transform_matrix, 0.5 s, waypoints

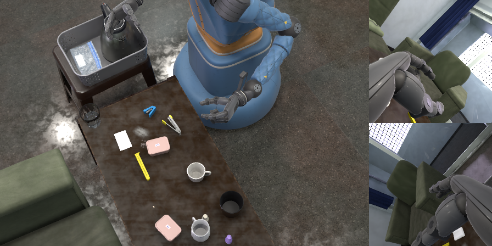R 516 74 400, 29 96 -4, 93 -29 -21, 96, tips 17 -13 122, 29 106 124, 6 107 125, -18 107 121. L 372 471 268, 92 -39 0, -39 -91 -13, 32, tips 17 -13 124, 26 -78 125, 6 -44 75, -13 -41 67. Camera 806 1321 1833, -19 -46 -87, -90 44 -4
right matrix: 0.213 0.933 0.291 0.516 -0.029 -0.291 0.956 0.074 0.977 -0.212 -0.035 0.400; gripper: 0.096; thumb: 0.017 -0.013 0.122; index: 0.029 0.106 0.124; middle: 0.006 0.107 0.125; ring: -0.018 0.107 0.121
left matrix: -0.048 -0.388 0.920 0.372 -0.122 -0.912 -0.391 0.471 0.991 -0.131 -0.004 0.268; gripper: 0.032; thumb: 0.017 -0.013 0.124; index: 0.026 -0.078 0.125; middle: 0.006 -0.044 0.075; ring: -0.013 -0.041 0.067

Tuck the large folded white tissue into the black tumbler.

right matrix: 0.213 0.933 0.290 0.516 -0.030 -0.291 0.956 0.074 0.977 -0.212 -0.034 0.399
left matrix: 0.478 -0.264 0.838 0.506 -0.114 -0.964 -0.238 0.369 0.871 0.018 -0.491 0.182; gripper: 0.030; thumb: 0.017 -0.014 0.124; middle: 0.006 -0.044 0.076; ring: -0.013 -0.040 0.067
